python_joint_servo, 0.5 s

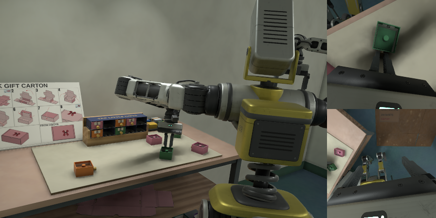R joints 147 46 -116 108 -49 96 -125, 352 -197 342, 0 0 -100, 0 -100 0, 110. L joints 88 65 -108 110 -82 90 41, 311 304 29, -41 2 -91, 5 100 0, 12. Torso joints 371. Base. Camera -832 280 490, 97 5 -23, 7 -99 9
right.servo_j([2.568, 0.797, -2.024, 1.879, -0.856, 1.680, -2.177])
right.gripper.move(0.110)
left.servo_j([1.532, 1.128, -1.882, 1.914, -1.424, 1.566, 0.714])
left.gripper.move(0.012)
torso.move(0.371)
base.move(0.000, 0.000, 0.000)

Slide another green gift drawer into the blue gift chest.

left.servo_j([1.646, 1.091, -1.884, 1.994, -1.538, 1.736, 0.250])
left.gripper.move(0.000)
